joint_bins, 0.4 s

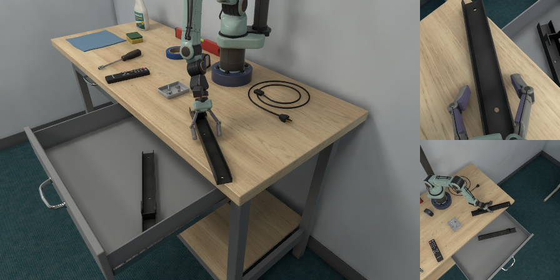R joints 26 55 7 114 -20 -17 136, 439 -56 902, 58 20 -79, 34 -94 0, 64. Camera 1168 29 1435, -79 -8 -60, -10 100 -1

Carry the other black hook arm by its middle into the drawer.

128 128 128 129 128 128 127 66
